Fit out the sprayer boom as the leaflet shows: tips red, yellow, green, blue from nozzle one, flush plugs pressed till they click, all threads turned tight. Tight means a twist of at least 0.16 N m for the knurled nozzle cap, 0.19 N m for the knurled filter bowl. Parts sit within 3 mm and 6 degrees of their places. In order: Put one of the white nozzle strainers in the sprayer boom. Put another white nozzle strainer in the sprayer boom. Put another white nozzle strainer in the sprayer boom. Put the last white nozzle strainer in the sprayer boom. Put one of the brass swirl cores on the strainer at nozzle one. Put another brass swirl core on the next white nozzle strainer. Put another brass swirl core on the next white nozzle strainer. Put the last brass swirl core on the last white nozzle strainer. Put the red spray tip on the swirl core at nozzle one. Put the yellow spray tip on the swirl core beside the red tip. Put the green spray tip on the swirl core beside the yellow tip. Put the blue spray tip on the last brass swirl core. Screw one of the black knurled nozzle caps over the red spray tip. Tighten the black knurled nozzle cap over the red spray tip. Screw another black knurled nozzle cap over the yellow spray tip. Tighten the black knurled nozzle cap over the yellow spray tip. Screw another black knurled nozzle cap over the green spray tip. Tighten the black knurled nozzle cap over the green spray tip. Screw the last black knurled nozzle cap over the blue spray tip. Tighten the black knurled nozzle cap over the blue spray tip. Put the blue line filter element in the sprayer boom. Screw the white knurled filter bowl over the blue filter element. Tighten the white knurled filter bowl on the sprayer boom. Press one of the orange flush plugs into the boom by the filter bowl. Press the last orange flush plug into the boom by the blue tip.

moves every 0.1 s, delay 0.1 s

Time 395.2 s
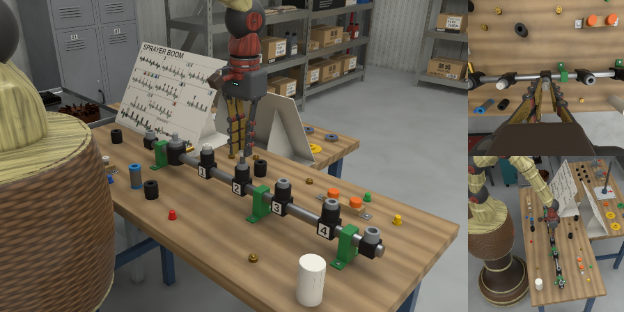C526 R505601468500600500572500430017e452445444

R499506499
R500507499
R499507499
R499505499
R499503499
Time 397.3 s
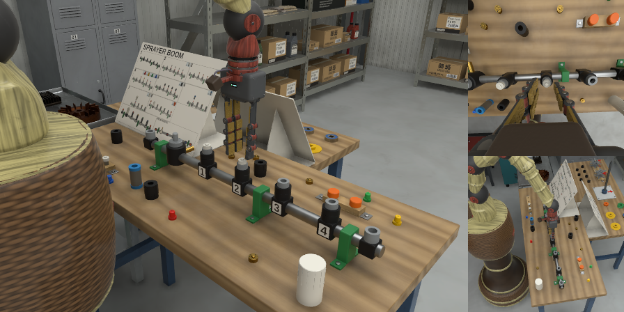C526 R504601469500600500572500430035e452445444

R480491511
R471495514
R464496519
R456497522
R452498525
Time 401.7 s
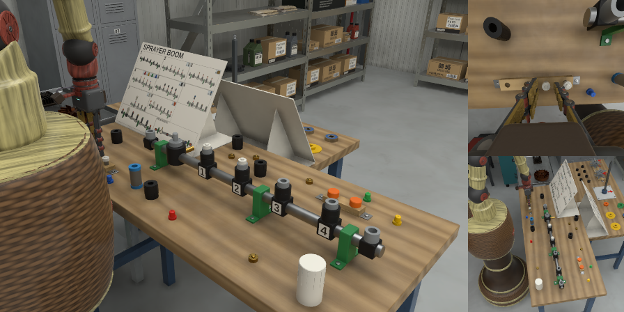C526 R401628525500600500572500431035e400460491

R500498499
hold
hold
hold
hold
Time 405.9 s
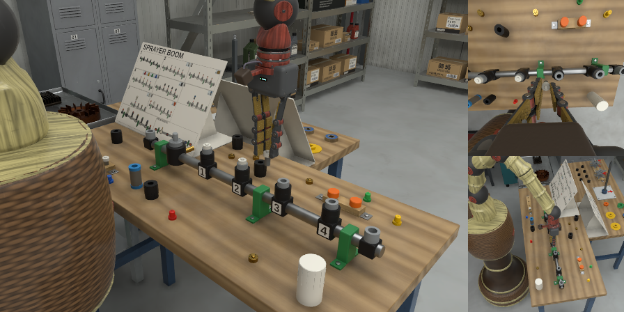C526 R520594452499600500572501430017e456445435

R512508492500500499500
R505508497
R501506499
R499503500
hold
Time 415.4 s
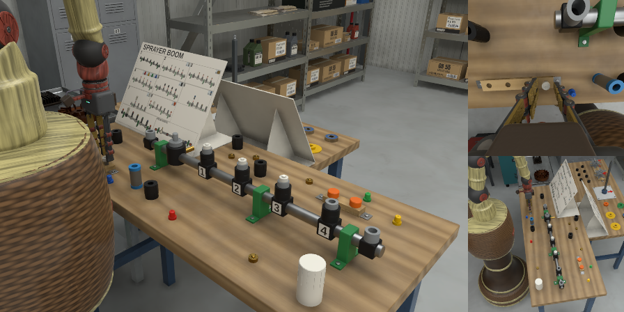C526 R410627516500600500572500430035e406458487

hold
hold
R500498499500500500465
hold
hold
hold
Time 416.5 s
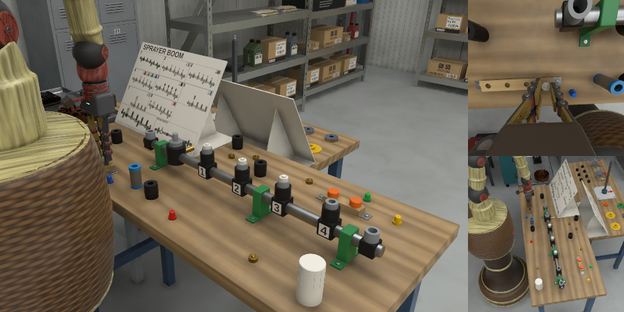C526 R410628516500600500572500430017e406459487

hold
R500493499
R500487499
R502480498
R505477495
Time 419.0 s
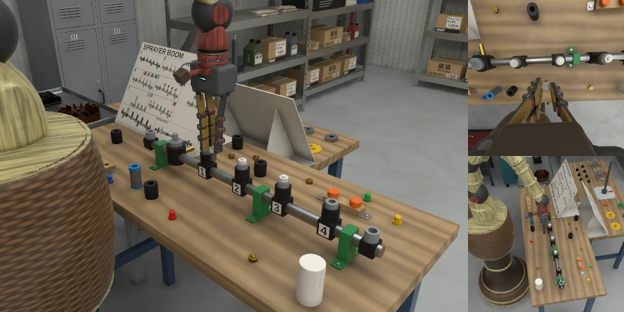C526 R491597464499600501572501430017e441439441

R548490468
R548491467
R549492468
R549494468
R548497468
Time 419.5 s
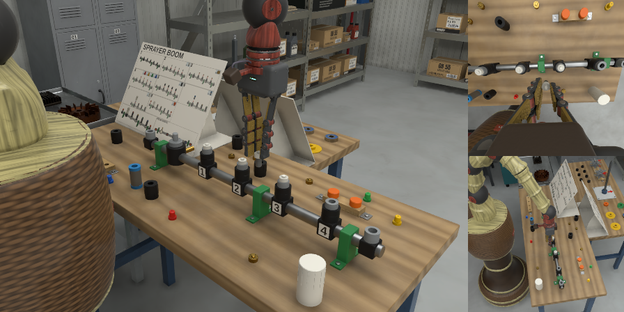C526 R516592448499600500572501430017e451441433

R548500468
R547503469500500499500
R545505471
R538506474
R532506479
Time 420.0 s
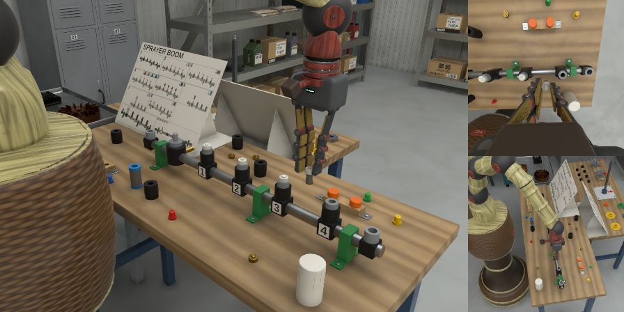C526 R540594432499600501572501430017e466449426

R521507486
R513508491
R506507496
R501506499
hold
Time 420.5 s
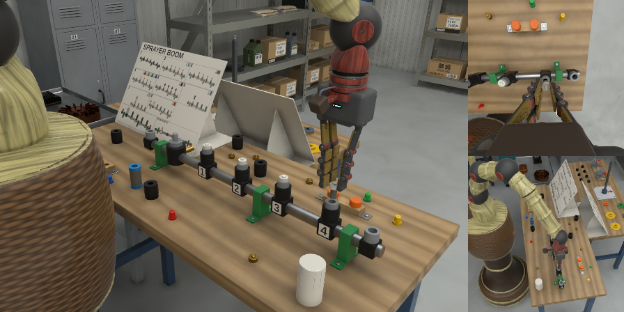C526 R549598426500600500572500430017e473456423

R498500501
hold
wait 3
R498498501
hold
hold
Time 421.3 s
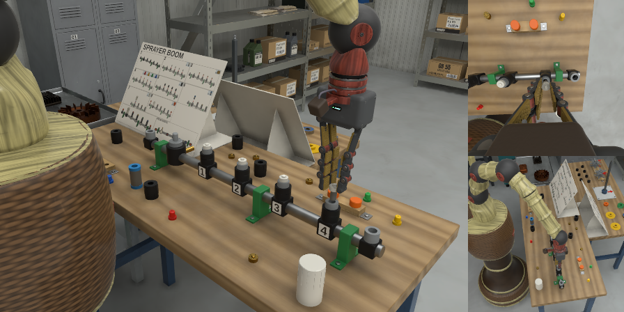C526 R549599426500600500572500430017e474456423

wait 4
R498499501
R498500501
R498501501
R499502501
R499502500
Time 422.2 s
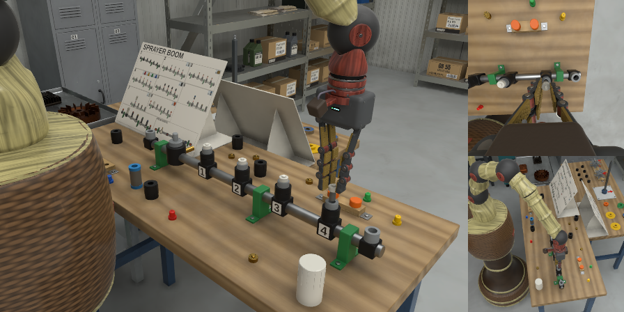C526 R548600427500600500572500430017e474457423

R498502500
R498503500
R498504500
R499506500
R499507500
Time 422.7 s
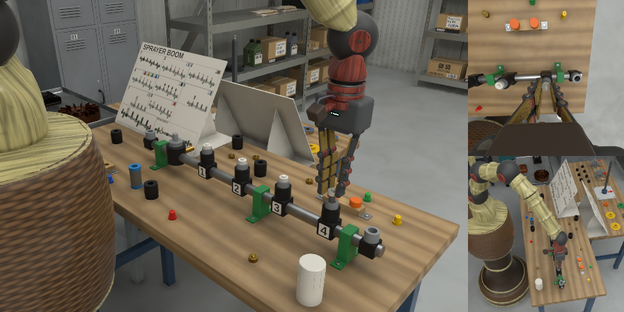C526 R548602427500600500572500430017e475458423

R499506501
R498504501
R498503500
R498502500
hold
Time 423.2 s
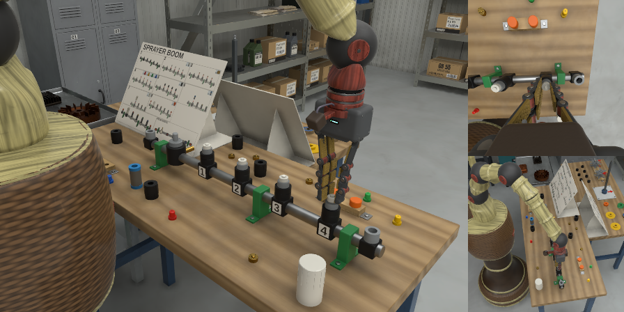C526 R548605427500600500572500430017e477460423

hold
hold
R499499500500500500517
hold
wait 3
R498499500
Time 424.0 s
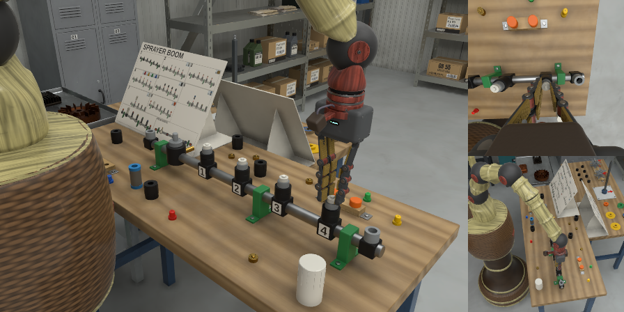C526 R548606427500600500572500430019e477460423

hold
hold
hold
hold
R499491501
R499484501
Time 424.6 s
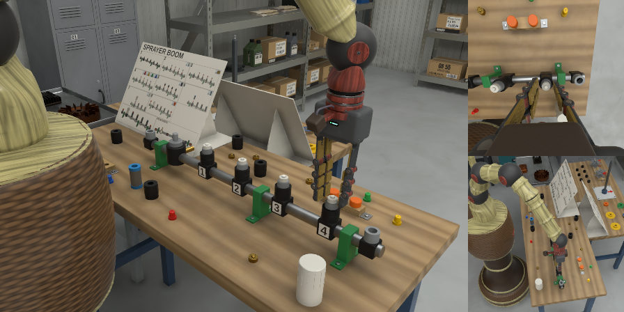C526 R548606427500600500572500430034e477460423

R498480504500500500503
R495482508
R494486515
R493490521
R490494529
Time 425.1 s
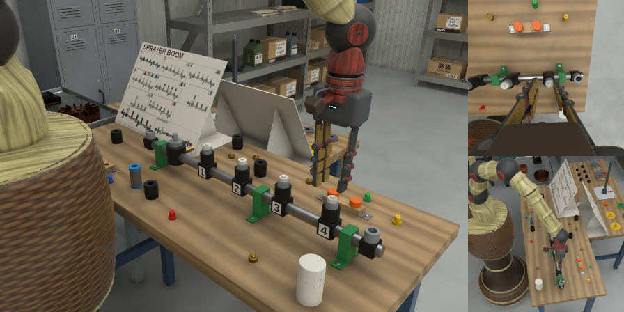C526 R547599430500600500572500430036e473456425

R488496536
R485500544
R484503550
R482508552
R482511552
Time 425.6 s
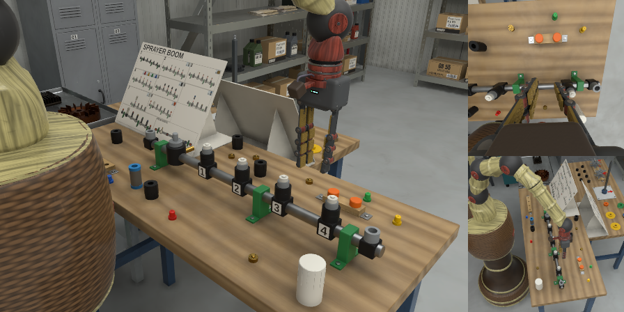C526 R542598449500600500572500430037e470455435

R483513551
R483513551
R483514550
R484514551
R484514551
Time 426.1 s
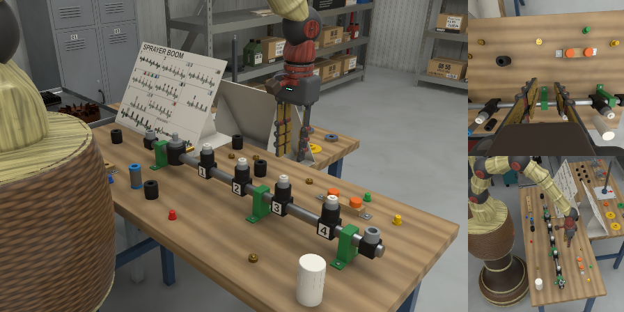C526 R533606476500600500572500430037e469459449

R483514551
R483514550
R484514550
R484514550
R484513549
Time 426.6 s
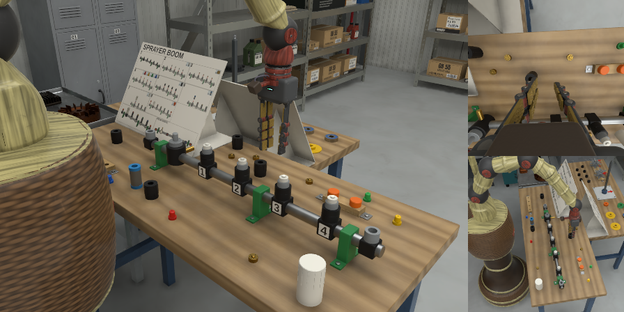C526 R525614502500600500572500430037e467466465

R485514545
R487514541
R489514535
R491513530501500499500
R493513521
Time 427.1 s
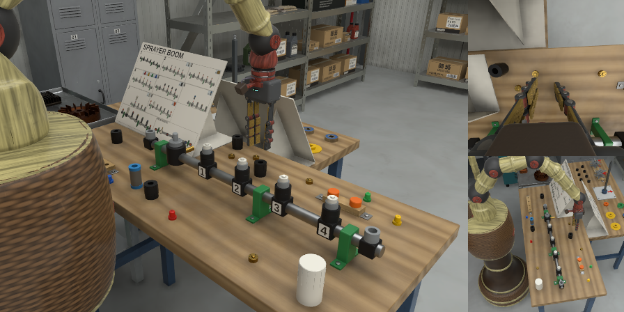C526 R519621524500600500572500430037e465475479

R495511513
R498508506
R499505501
R500502499
hold
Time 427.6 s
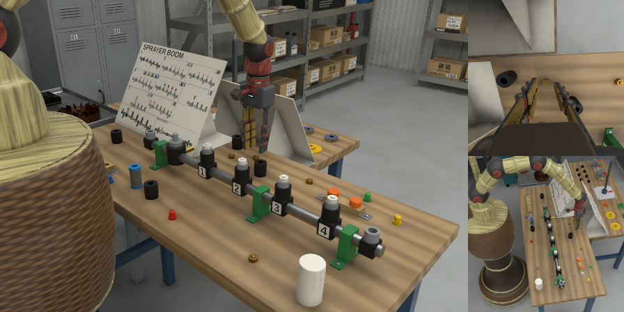C526 R516627533500600500572500430037e465480484

hold
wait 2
R500498498
R501498497
hold
hold
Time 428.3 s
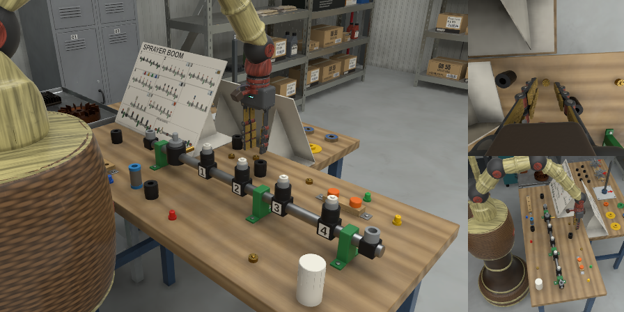C526 R517628532500600500572500430037e465481484

hold
R500503498
R500508498
R500512498
R500511499500500500500
R500508499
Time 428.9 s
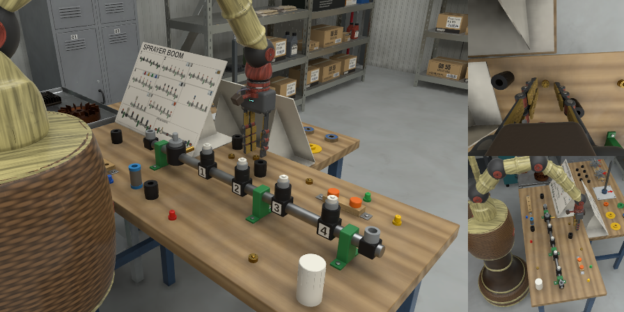C526 R517631532500600500572500430037e466483485

R500504499
R499501498
hold
hold
R500498499500500500462
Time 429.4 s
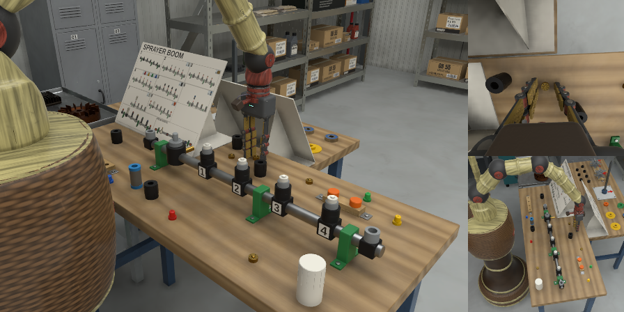C526 R517634532500600500572500430037e467485485

hold
hold
hold
hold
hold
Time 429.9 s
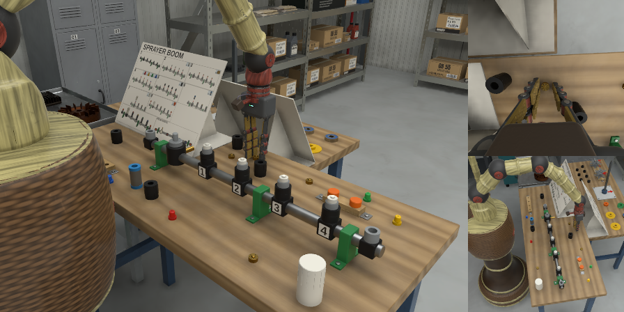C526 R517634532500600500572500430025e467485485

hold
hold
hold
hold
R499491498
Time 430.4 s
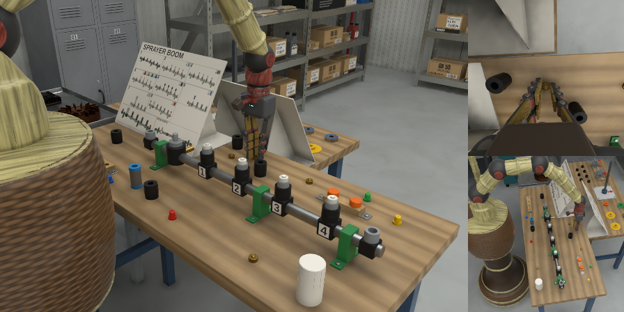C526 R517634532500600500572500430017e467485485

R498483497
R494475491
R489472484
R485471479
R482472476
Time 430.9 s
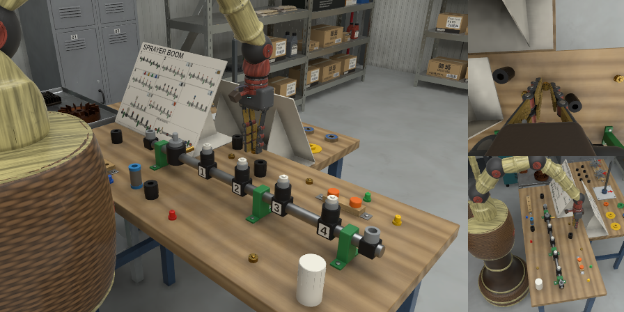C526 R515626529501600500572500430017e464477482

R478471471
R474468466
R472465463
R471465462
R471467463
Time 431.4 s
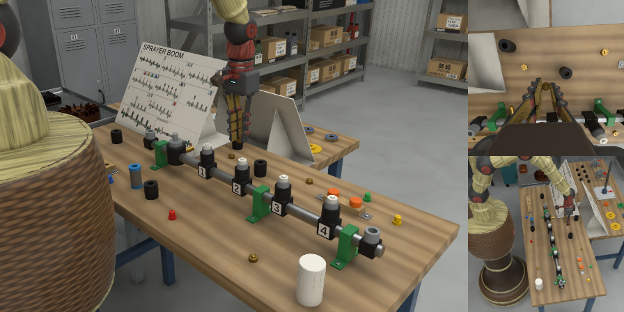C526 R503611514501600501572500430017e454459471

R473470464
R476477468
R479483472
R480489474
R481494475
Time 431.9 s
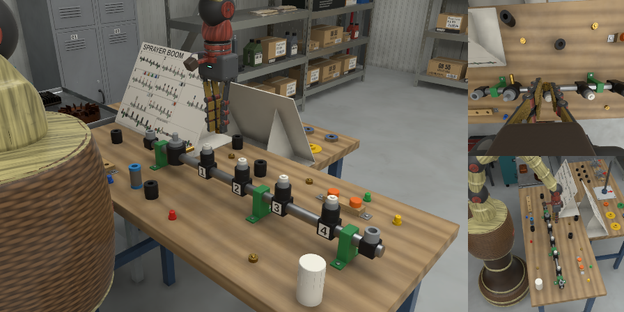C526 R490599497501600501572500430017e443445458

R485500480
R490505486
R496507493
R499506497
R500502499
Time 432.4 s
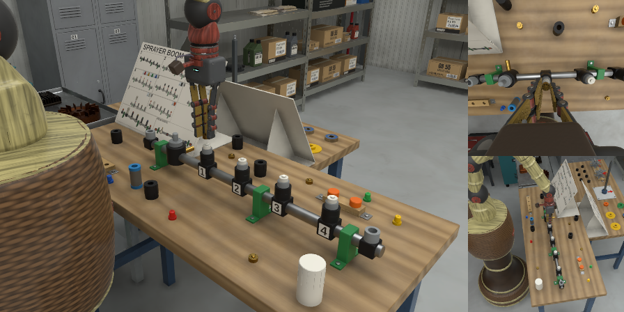C526 R483599489500600500572500430017e440443454

hold
hold
hold
hold
R500499499
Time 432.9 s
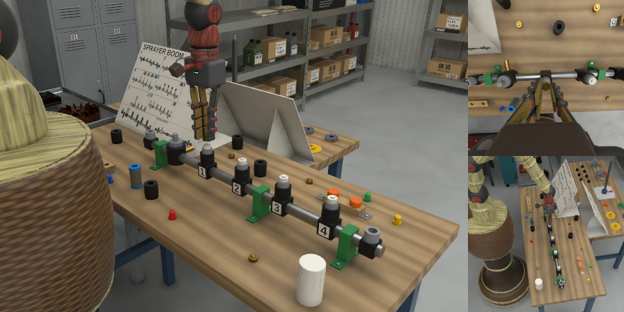C526 R483600489500600500572500430017e440443454

hold
hold
hold
R499500498
R500502498
R500503498
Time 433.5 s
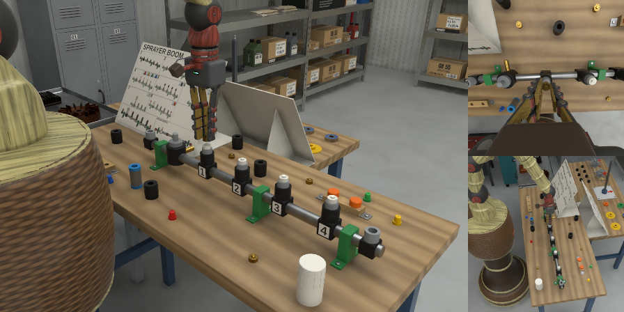C526 R483601489500600500572500430017e440443454

R500503499
R499503499
R499502499
R499502498
R500501498
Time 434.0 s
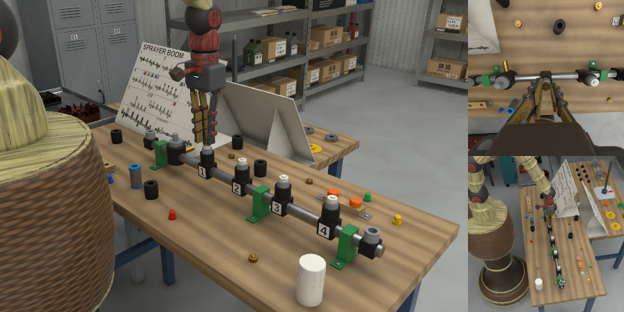C526 R483603489500600500572500430017e441444455

hold
R500499499
hold
hold
R499499499500500500518
hold
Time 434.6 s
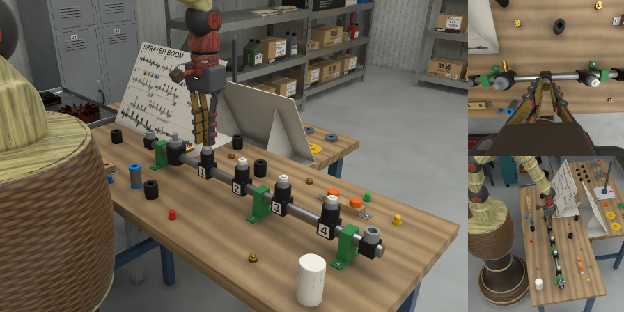C526 R484604489500600500572500430017e442445456

hold
hold
hold
hold
R500498498
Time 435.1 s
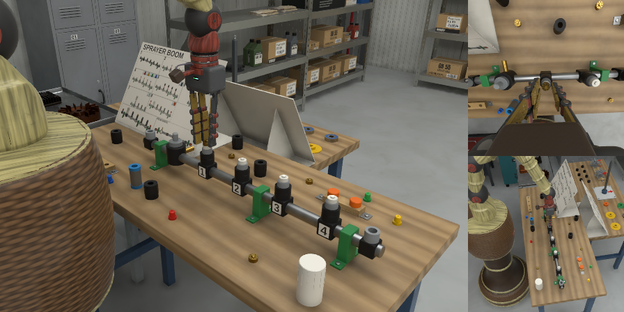C526 R483604489500600500572500430031e442445456

hold
hold
hold
R500491499
R500484500
R501480503
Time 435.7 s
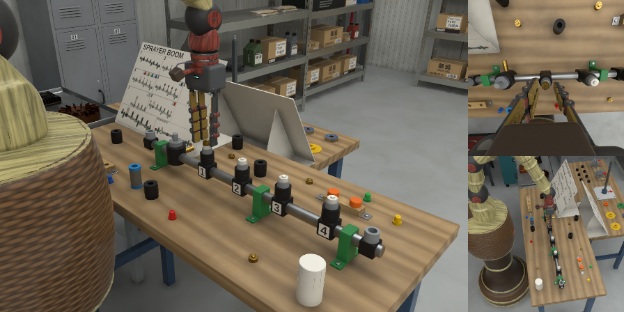C526 R483603489500600500572500430035e441444455

R502483506
R505487513
R507494518
R508502523
R509507528
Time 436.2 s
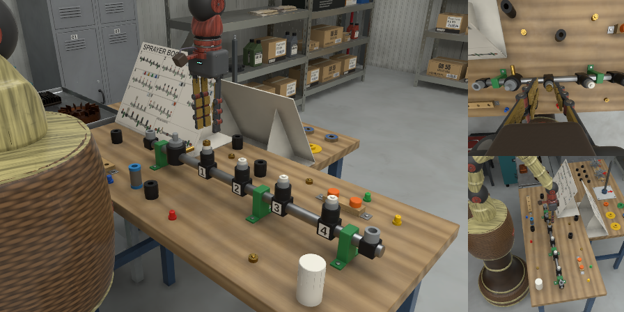C526 R486596496500600500572499430035e439442455

R511516533e519519529
R512524537
R513531540
R513534540
R513533539
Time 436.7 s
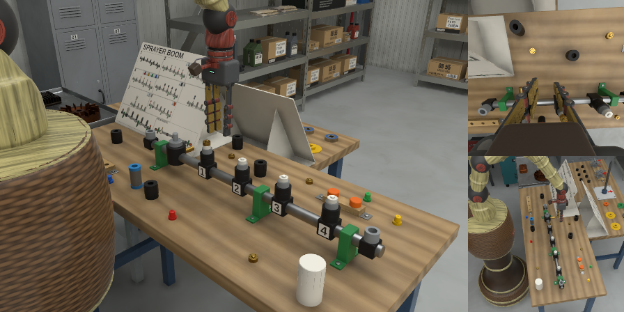C526 R492608515500600499572499430035e447453469

R512532537
R511529534
R509525529
R506520520
R504515511
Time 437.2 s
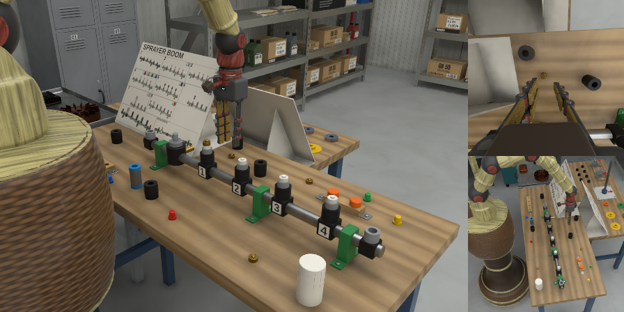C526 R498623533500600499572499430035e455470484

R502510504
R501505501
R500502499
hold
hold
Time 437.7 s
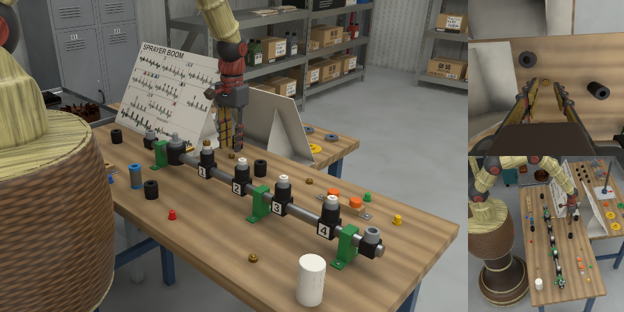C526 R499628535500600500572500430035e456475487

hold
R499504498
R499509498
R499512498
R501510499
R500508499
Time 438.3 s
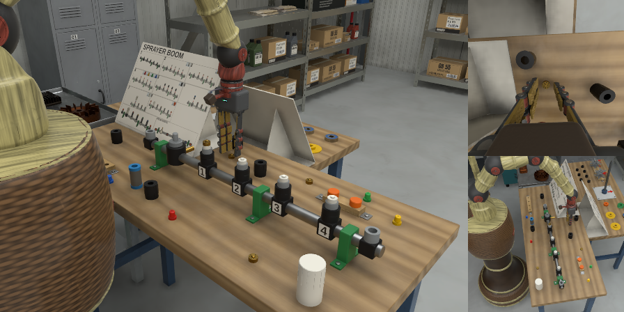C526 R499632535500600500572500430035e457478488

R500505499
hold
hold
R499498498500500500465
hold
hold
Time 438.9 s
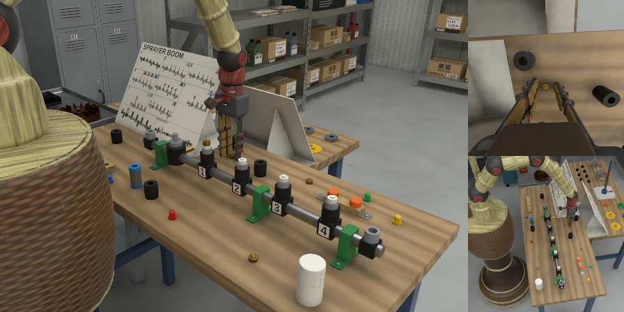C526 R499634535500600500572500430035e458480489

hold
hold
hold
hold
hold
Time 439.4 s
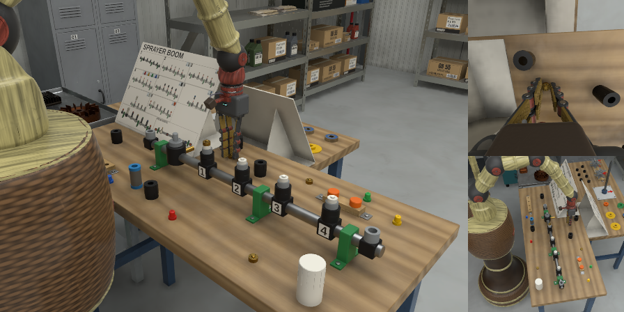C526 R499634535500600500572500430018e458480489

hold
hold
hold
hold
R500491498
R500483497
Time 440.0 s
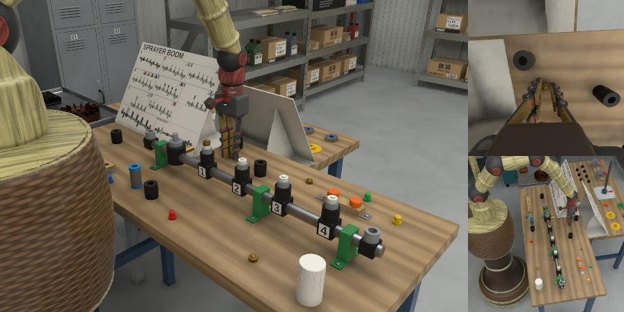C526 R499634535500600500572500430017e458480489

R501476490
R501474481
R502475474
R503477470
R504477463
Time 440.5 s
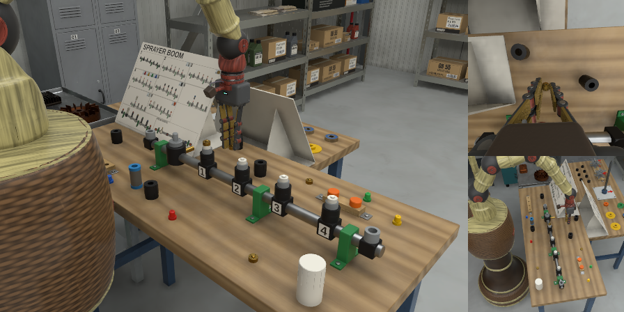C526 R499623527500600500572500430017e456471483

R505474456
R505471451500500500500
R504471449
R504471449
R505471449
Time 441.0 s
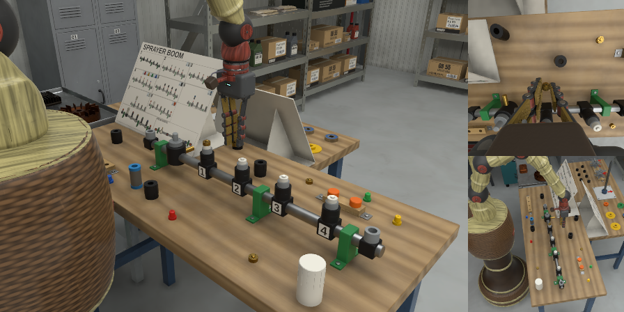C526 R501612507501600501572500430017e455457467

R506472450
R505474452
R504480457
R504486462
R504492466
